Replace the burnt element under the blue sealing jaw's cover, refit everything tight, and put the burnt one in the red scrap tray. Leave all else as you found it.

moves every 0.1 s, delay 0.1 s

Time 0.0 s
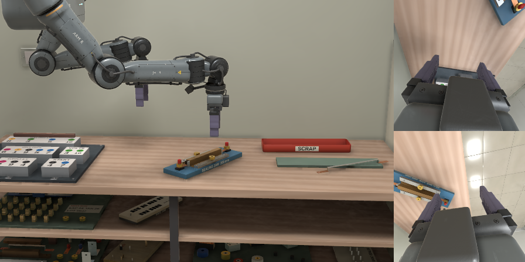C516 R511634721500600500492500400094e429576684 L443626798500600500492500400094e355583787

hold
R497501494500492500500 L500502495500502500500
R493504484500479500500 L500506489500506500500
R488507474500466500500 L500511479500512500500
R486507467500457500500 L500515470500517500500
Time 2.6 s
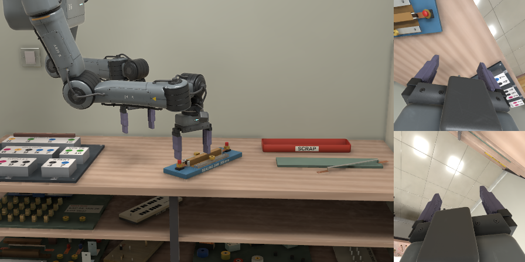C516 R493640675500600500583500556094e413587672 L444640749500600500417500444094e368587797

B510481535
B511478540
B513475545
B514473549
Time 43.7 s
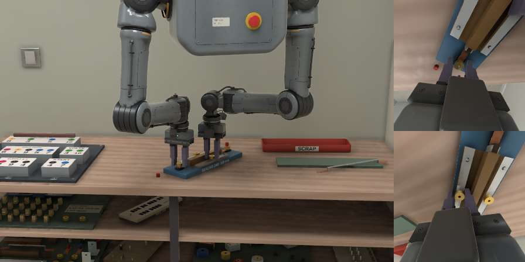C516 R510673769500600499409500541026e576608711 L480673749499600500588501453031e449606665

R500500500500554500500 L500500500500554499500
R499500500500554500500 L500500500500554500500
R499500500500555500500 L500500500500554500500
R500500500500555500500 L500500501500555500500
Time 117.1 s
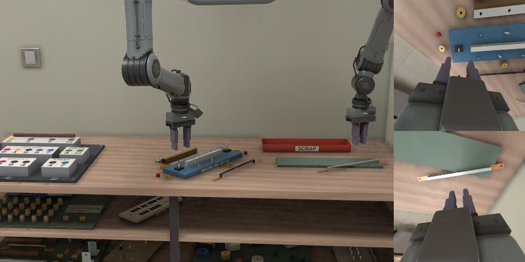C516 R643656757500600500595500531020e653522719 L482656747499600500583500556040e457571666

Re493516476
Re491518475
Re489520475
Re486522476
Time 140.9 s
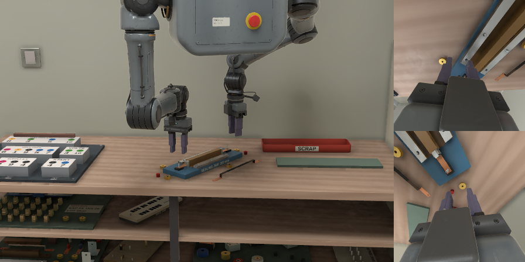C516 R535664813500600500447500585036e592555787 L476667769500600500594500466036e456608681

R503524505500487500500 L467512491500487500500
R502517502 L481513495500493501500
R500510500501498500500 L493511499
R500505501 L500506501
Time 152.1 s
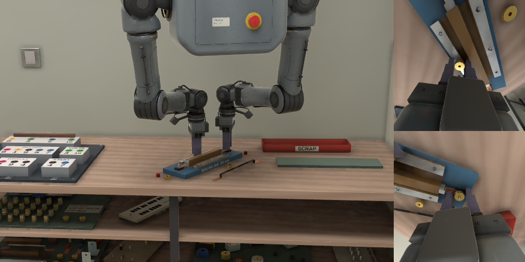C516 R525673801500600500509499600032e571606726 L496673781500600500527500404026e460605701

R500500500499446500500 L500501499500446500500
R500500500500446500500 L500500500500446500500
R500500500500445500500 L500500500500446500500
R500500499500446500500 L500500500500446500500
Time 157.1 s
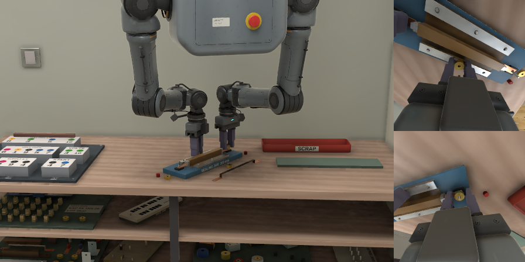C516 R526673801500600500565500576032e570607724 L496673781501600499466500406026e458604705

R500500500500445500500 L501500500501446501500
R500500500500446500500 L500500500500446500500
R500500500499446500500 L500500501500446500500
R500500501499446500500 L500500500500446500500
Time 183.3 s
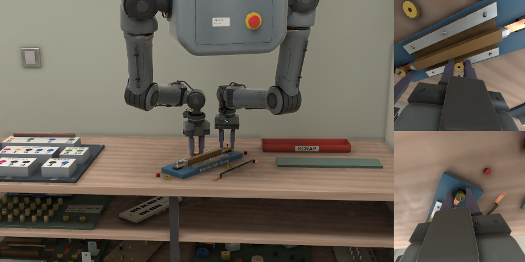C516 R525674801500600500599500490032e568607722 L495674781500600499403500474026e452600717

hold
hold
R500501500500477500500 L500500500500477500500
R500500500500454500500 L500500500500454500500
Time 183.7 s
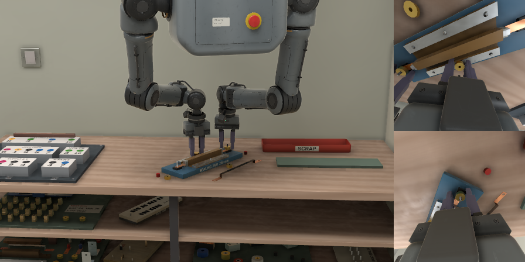C516 R525674801500600500600500494032e568607722 L496674781500600500405500470026e452600717

R501500499500446500500 L501500499500446500500
R501500500500445500500 L500500500500446500500
R500500500500445500500 L500500500501446500500
R500500500500446500500 L500500500501446501500
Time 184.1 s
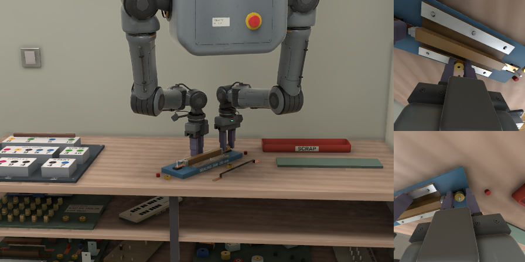C516 R526674801500600500572500569032e570607723 L496674781501600499456500410026e457603708

R500500500500446500500 L499500499500446501500
R500500501500446500500 L500500500500446500500
R501500500499446500500 L501500500500446500500
R501500499499449500500 L502500500500449500500
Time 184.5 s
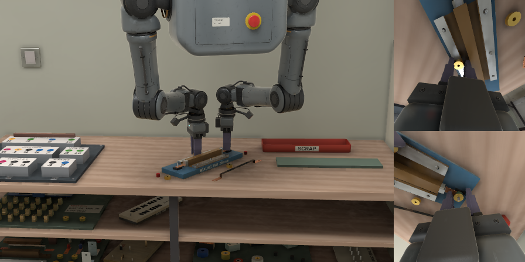C516 R525674801500600500498500600032e571606727 L495674781500600500537500407026e459605702

R501500500500469500500 L502500501501468500500
R500500500500489500500
L500500499
R499500500500501500468 L500500499500501500473
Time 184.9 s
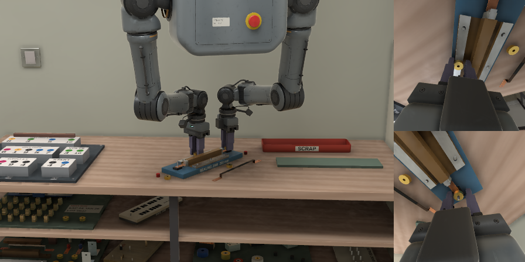C516 R526674801500600500460500591032e572605731 L496674781500600500570500428026e460606699

hold
R500500499
hold
hold
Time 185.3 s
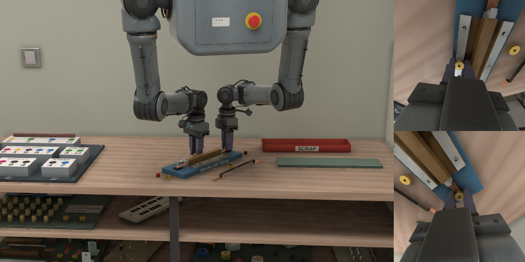C516 R526674801500600500460500592022e572605731 L495674782500600501570501428022e460606699

hold
R500500501500504500500 L501500498499504499500
R500500501500520500500 L501500498499520500500
R500500501500538500500 L501500498499538500500
R499500500501546501500 L502500498499546500500
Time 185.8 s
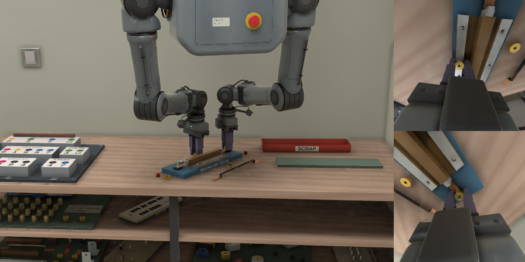C516 R526674801500600500470501596022e572605730 L495674781500600501561500421022e460606700

R499500501501547500500 L503500499500548500500
R500500501500550500500 L503500499500549499500
R500500501500550501500 L503500499500550499500
R501500501501549500500 L503500499500550500500
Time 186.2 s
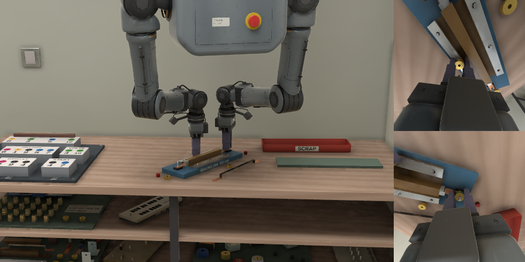C516 R525674801500600500536500593023e570606726 L495674781500600500500500400020e458605704

R501500501500548500500 L502500498500550500500
R501499501500547500500 L502500498500550500500
R499499502501546500500 L500500498499547500500e494495514
R499499502501530500500 L500500498499531500500
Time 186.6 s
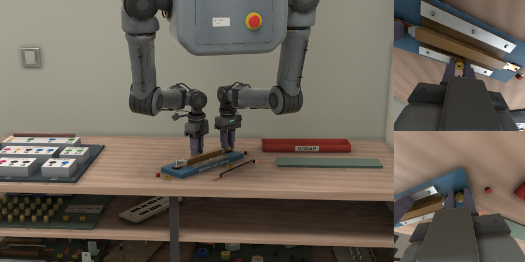C516 R526674801500600500591500542023e569607723 L496674782500600501431501428022e455602711

hold
R498499500 L500500499
hold
L500500499500502500500
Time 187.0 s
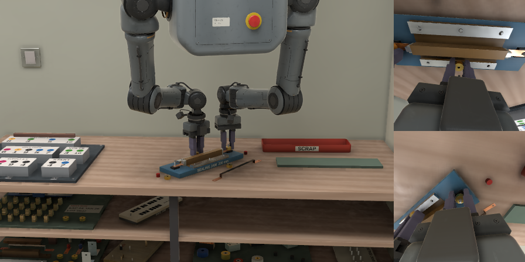C516 R526674801500600500597500525022e569607723 L496674781500600500419500441021e454602712

hold
hold
R498499500500520501500 L500500499500521500500
R498499500500536501510 L500500499500537500510
R497500499500527500500 L500500500500528500505
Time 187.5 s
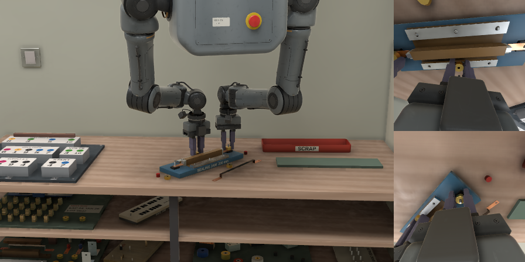C516 R526674802500600500600500506021e569607722 L496674781500600500409500459021e453601713

L501500501
hold
hold
hold
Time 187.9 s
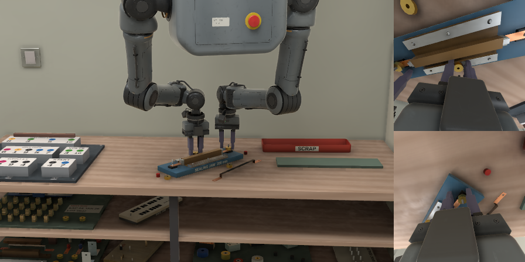C516 R526674802500600500600500490032e568607723 L494674781499600500404499473026e451600716

hold
hold
R502500493 L501500503
R503500489500496500500 L499500506499497499500
R503501491500477500500 L498500505500477499500
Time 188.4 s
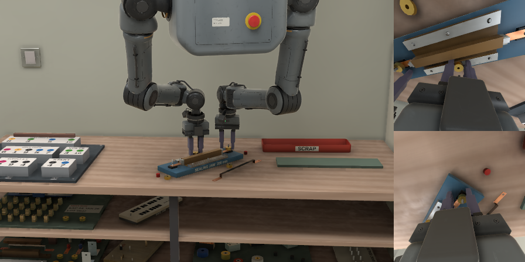C516 R526674800500600500600500490032e569607720 L495674782500600500403500474027e451599718

R501500498500457500500 L499500503500456500500
R501500499500448500500 L500500500500447500500
R501500500500446500500 L500500500500446500500
R500500500499447500500 L499500499500446500500
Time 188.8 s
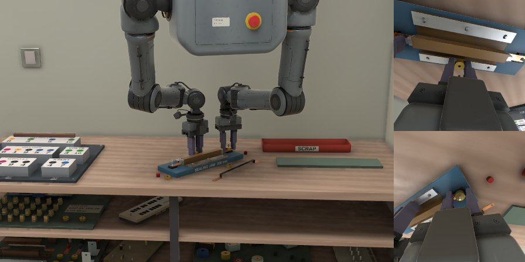C516 R527674799500600501591500542032e571607720 L494674783500600500431500428027e455602712

R499500500499447500500 L500500500500446501500
R500500500500447500500 L500500500500446501500
R500500501500447500500 L500500500501446500500
R500500500500447500500 L500500500501446500500
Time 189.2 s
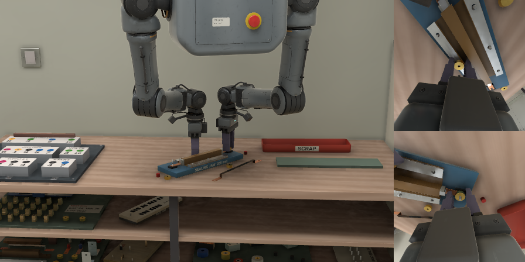C516 R527674799500600500531500595032e572607723 L494674783500600499507499400027e459604705

R500500500500447500500 L500500501500446500500
R501500500500447500500 L501500500500446500500
R500500500500447500500 L500499500500450501473
R499499500500447500500 L499500500500469501500
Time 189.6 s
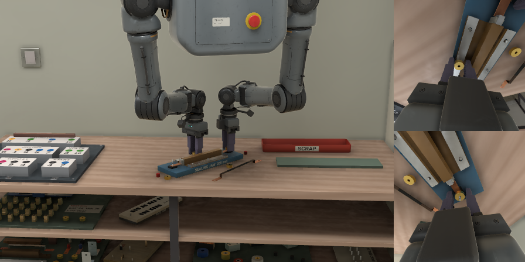C516 R527674799500600500452500588032e573606729 L494674783501600500578499438027e461605700

R500500500499451500500 L500500501
R500500500499470500500 L500500501500499500500
R500500500500490500500
hold
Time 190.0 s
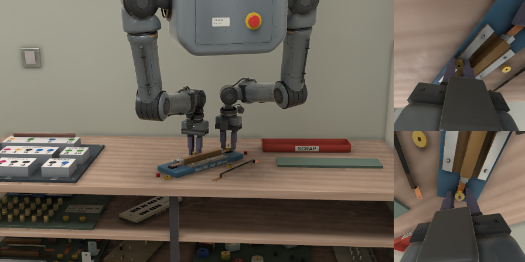C516 R527674799500600500408500540032e575604736 L494674783500600500592500461020e462606700

R500500500500500500468
hold
hold
hold
hold
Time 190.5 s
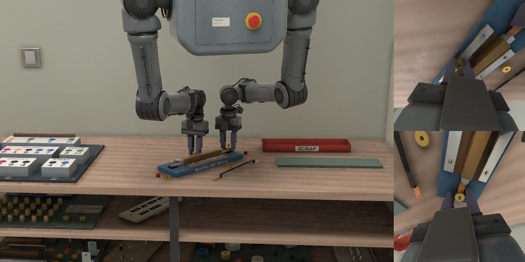C516 R526674798500600500408500538028e576604736 L494674783500600500592500461020e462606700

hold
R501500501500504500500
R500500501500522500500
R500500501500538500500
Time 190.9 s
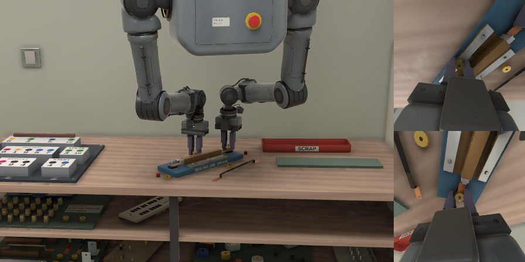C516 R526674798500600500410500543022e576604736 L494674783500600500592500461020e462606700

R500500500500530500500
L500500500501503500500
L500500501501521500500
R501500500500501500500 L500500500500537500500
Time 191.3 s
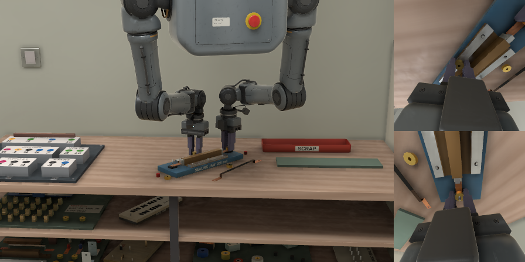C516 R526674799500600500428500570021e574605732 L494674783500600500590500457021e462606700

L500500500500531500500
hold
hold
hold
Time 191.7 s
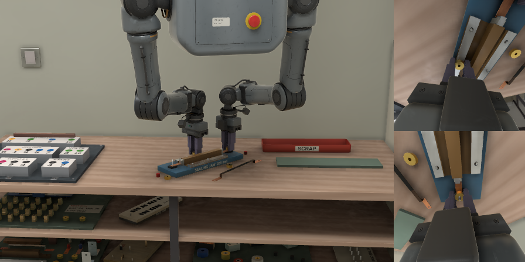C516 R527674798500600500429500570021e574605732 L494674783500600501573500432022e461605700

hold
R500500501500519500500 L500500500499522500500
R500500501500536500511 L500500500499538500510
R499500500500529500500 L501500500500529500504
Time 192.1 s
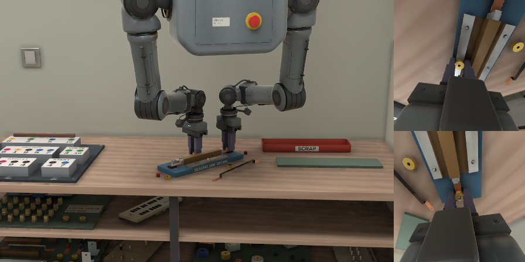C516 R527674798500600499441501581021e573605731 L494674783500600500558500419022e460605701

L502500498500512500500
R498500501501505501500 L503500498
hold
hold
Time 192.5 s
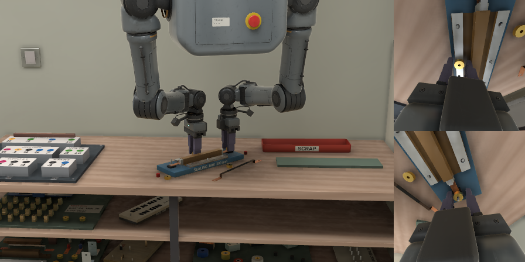C516 R527674799500600500456500590032e573606728 L494674783500600500543500410030e459605702

R500500499
hold
hold
hold
R500491500 L499489498500499500500
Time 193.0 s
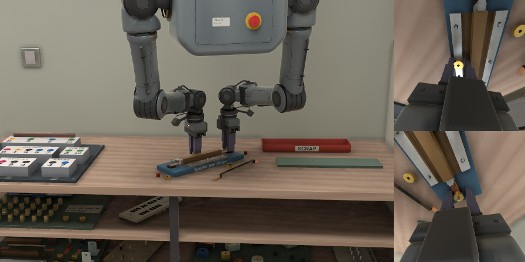C516 R527674798500600500457500590032e573606728 L494674783500600500543500410026e460605702

R500483499500499500504 L497479493500497500509
R499481492500495500500 L489482477500490500500
R500484483500490500500 L481491462500483500500
R500490471499484500500 L477497454500480500500
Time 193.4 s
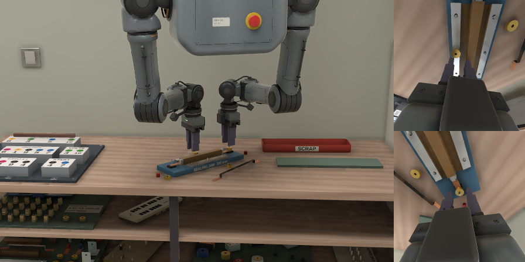C516 R527667797499600500453499588036e569606725 L491667777500600500552500415026e460606696

R499496465500479499500 L476499454500479500500
R499501462500476499500 L476500455500480500500
R501504462500476499500 L477501455499480500500
R500506463500477500500 L477502455499479500500
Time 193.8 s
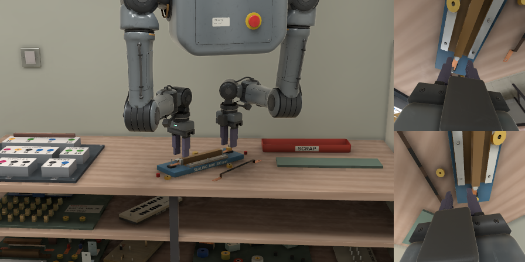C516 R526666781500600500427500569036e567607713 L480667757500600501576500434035e455607673

R500509466499479500500 L478504456500480500500
R499513474499484500500 L481508462500483501500
R499516484500490500500 L484513472500487501500
R501513495 L492514486500493500500
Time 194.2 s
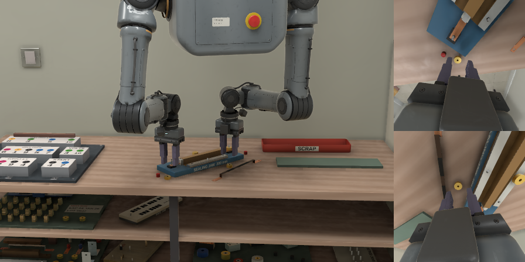C516 R526670768500600500411500546036e575608706 L471669739500600500591500458035e450603654

R501509499 L498512495
R499504500499500501500 L499507500
R499501500
R500500500500500500500
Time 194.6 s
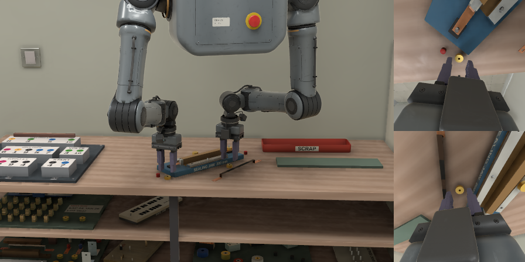C516 R526673767500600500410500544036e582608710 L470674736500600500592500462035e447602651

L501500500
R500500501
hold
hold
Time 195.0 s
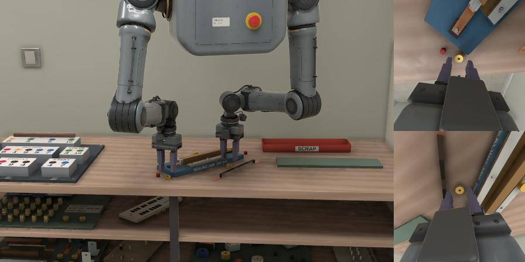C516 R526673767500600500410500544036e582608710 L470674736500600500592500461035e447602651

hold
R499510501 L500511501
R499520501 L500520501
R502519502 L500519502
R501513501 L501512500
